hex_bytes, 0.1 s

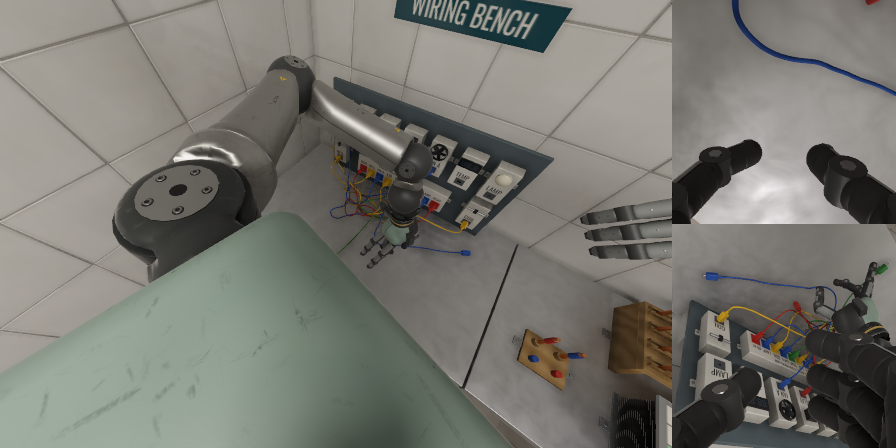R 391 276 161, -25 89 37, -96 -18 -20, 27, tips 0 -23 145, 23 21 146, 0 21 146, -23 21 146. L 185 612 307, 15 99 -5, 93 -12 36, 26, tips 0 23 144, 23 -103 129, 0 -21 147, -23 -103 129. Base. Camera 1574, 0 84 54, 100 0 0

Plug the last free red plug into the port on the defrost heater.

800800800800800800C9B8008008008008008008008008008008008007FC8518367FE87E8C7CA4800800800800800800800800800800800800800800800
